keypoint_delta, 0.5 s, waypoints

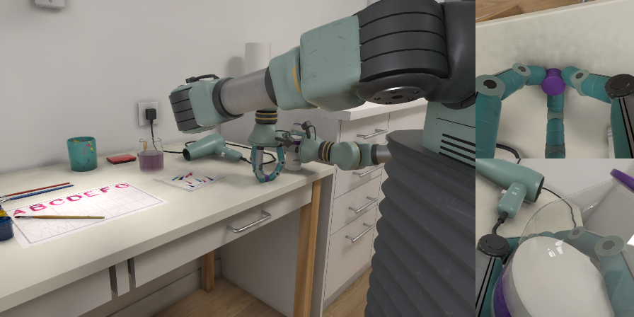R 135 238 1048, -78 0 62, 62 0 78, 0, tips 0 -6 141, 5 2 141, -4 3 140. L 78 295 883, 0 100 0, -41 0 -91, 17, tips 0 16 146, 15 -10 146, -14 -7 146. Camera 309, 0 27 96, 100 -1 0

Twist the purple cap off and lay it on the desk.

R501503499471499465529499537t500529477i463481458m534478460 L500502500498499492503499505t500504500i503498500m497498500
